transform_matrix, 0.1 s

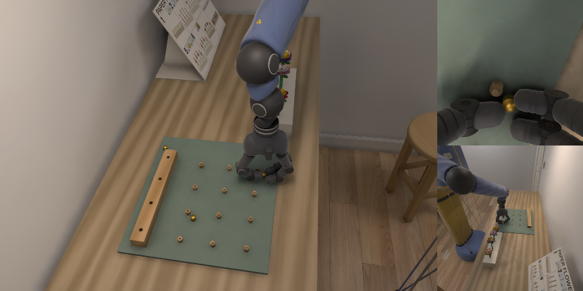R 613 -70 13, -1 0 -100, -89 -46 0, 5, tips 0 -16 159, 15 13 161, -15 11 160. Base. Camera 427 575 817, 31 -63 -71, -92 -38 -6
matrix: 0.462 -0.887 -0.006 0.613 -0.887 -0.462 0.002 -0.070 -0.005 0.004 -1.000 0.013; gripper: 0.005; thumb: 0.000 -0.016 0.159; index: 0.015 0.013 0.161; middle: -0.015 0.011 0.160
base: 0.000 0.000 0.000

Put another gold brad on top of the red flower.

matrix: 0.462 -0.887 -0.007 0.612 -0.887 -0.462 0.002 -0.070 -0.005 0.005 -1.000 0.012; gripper: 0.004; thumb: 0.000 -0.015 0.158; index: 0.015 0.011 0.159; middle: -0.015 0.010 0.160
